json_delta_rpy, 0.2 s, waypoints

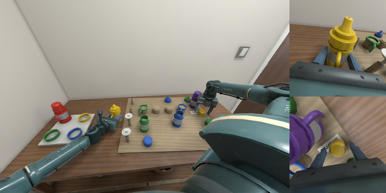R 292 -684 855, 0 -1 -100, -85 -53 0, 73. L 593 -158 865, 63 -72 -30, -76 -65 -1, 57. Base. Head -35 34. Camera 102 -51 1331, 68 -47 -56, -57 -82 0

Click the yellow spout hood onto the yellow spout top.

{"right": {"position": {"x": 0.8, "y": -0.6, "z": -5.0}, "rotation": {"roll": 0.0, "pitch": -0.1, "yaw": 0.0}}, "left": {"position": {"x": -0.1, "y": 0.0, "z": 0.1}, "grip": 0.43}, "head": {"pan": 0.1, "tilt": 0.0}}
